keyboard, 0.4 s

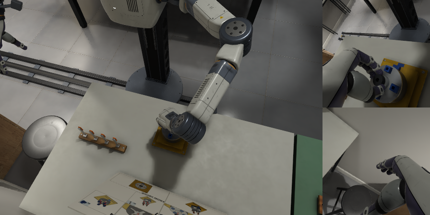R -563 544 520, 0 100 0, -32 0 -95, 96, tips 15 -12 123, 21 106 124, 4 106 125, -13 107 122, -28 104 102. L -5 746 332, -1 100 -1, 54 0 -84, 18, tips 15 -29 124, 24 -62 126, 6 -63 125, -10 -43 56, -22 -42 51. Camera 834, -6 87 48, 100 7 0

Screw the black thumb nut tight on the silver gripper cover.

L> s1 e45 x15
